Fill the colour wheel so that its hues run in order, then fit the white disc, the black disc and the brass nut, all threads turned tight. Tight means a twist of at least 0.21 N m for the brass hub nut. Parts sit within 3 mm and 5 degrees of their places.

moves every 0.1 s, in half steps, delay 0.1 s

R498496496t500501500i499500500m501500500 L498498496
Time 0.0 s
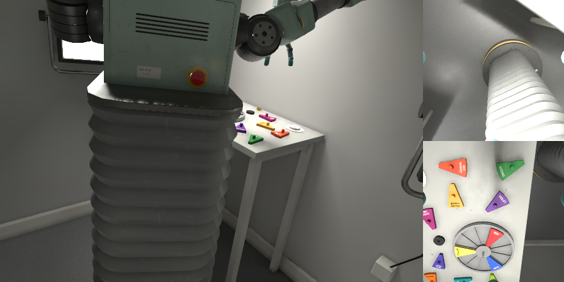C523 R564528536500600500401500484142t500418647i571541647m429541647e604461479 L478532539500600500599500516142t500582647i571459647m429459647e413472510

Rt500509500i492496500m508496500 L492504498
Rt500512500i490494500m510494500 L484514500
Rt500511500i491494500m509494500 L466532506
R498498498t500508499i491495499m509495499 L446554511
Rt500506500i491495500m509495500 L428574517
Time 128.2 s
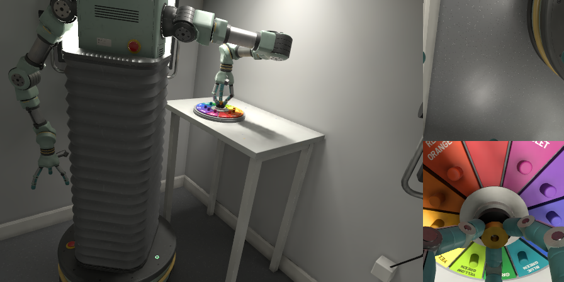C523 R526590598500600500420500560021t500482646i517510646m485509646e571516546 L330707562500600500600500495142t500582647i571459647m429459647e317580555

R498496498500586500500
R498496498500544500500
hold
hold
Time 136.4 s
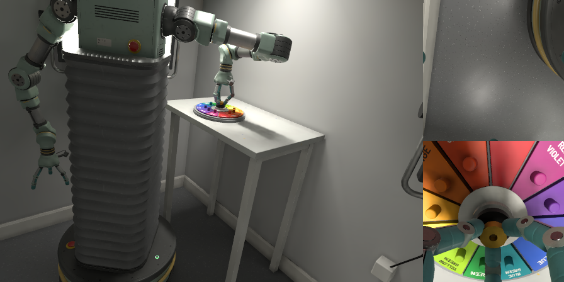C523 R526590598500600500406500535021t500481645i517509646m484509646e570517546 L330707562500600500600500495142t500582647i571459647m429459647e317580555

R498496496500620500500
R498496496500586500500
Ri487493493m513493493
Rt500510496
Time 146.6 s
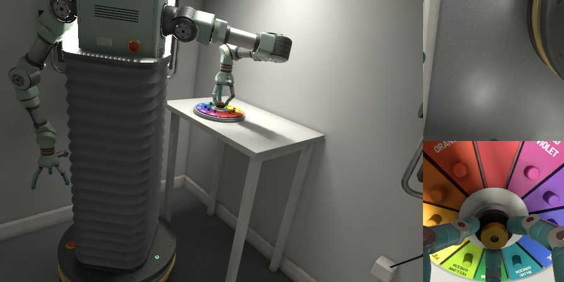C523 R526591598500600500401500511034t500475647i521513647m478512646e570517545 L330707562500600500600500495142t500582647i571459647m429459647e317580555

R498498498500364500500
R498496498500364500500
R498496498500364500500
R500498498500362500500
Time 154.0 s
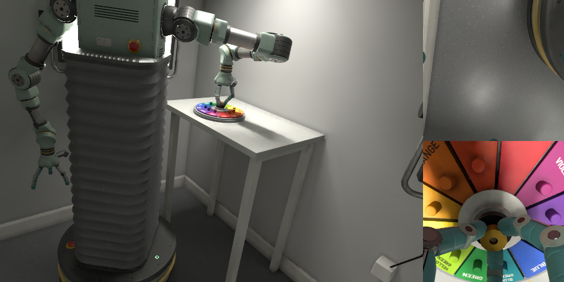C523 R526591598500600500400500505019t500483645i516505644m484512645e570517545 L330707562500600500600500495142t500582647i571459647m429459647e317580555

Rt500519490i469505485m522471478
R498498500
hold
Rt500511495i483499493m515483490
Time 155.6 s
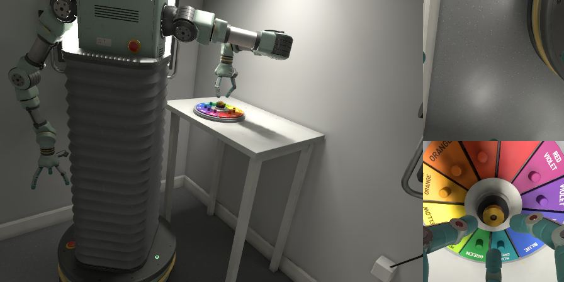C523 R524577601500600500400500502039t500473647i524514646m476514647e570516548 L330707562500600500600500495142t500582647i571459647m429459647e317580555

R451426557
R455442551
R464460536
R478474520
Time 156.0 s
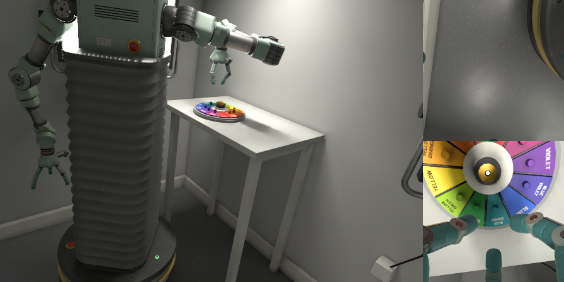C523 R516567610500600500400500502039t500473647i524514646m476514647e566523563 L330707563500600500600500495142t500582647i571459647m429459647e317580555

hold
hold
R500498498
hold
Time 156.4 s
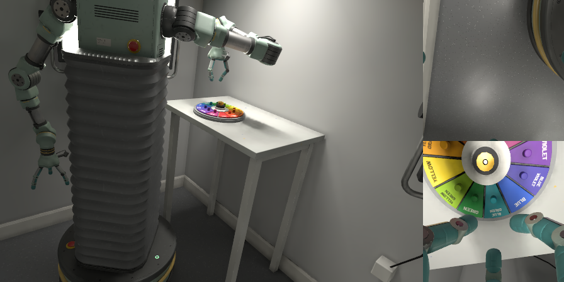C523 R515565611500600500400500502039t500473647i524514646m476514647e566523566 L330707562500600500600500495142t500582647i571459647m429459647e317580555

hold
hold
hold
hold
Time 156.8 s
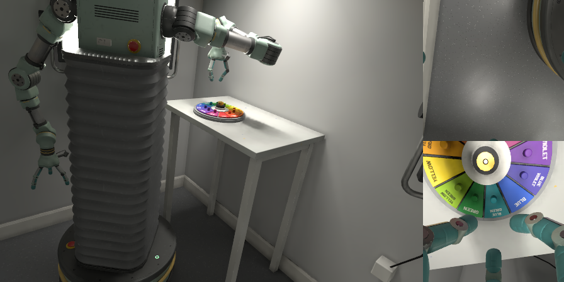C523 R515565611500600500400500502039t500473647i524514646m476514647e565523566 L330707562500600500600500495142t500582647i571459647m429459647e317580555

hold
hold
hold
hold
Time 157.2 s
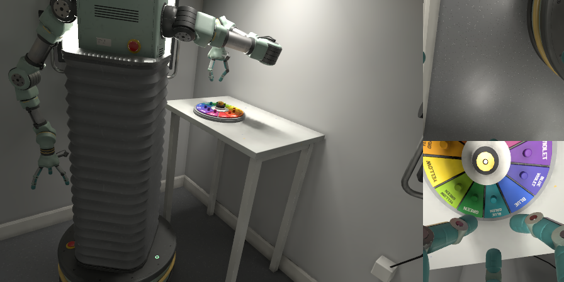C523 R515565611500600500400500502039t500473647i524514646m476514647e566523566 L330707562500600500600500495142t500582647i571459647m429459647e317580555

done
